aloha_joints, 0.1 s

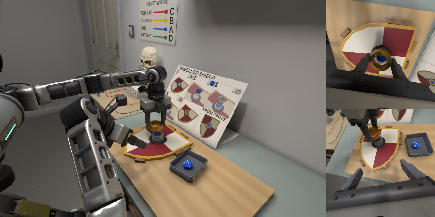R joints 66 26 -50 133 -127 100 48, 405 -24 135, 58 40 -71, 57 -82 1, 108. L joints 93 15 -75 65 -94 105 146, 540 85 98, 0 0 -100, 99 13 0, 57. Torso joints 240. Base. Camera 315 -498 471, 36 83 -43, 92 -39 3
[1.620, 0.268, -1.315, 1.127, -1.647, 1.830, 2.557, 0.52, 1.158, 0.455, -0.865, 2.315, -2.216, 1.752, 0.842, 0.98, 0.240, 0.000, 0.000, 0.000]

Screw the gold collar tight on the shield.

[1.612, 0.224, -1.339, 1.072, -1.656, 1.801, 2.550, 0.43, 1.157, 0.455, -0.866, 2.315, -2.217, 1.752, 0.842, 0.98, 0.240, 0.000, 0.000, 0.000]
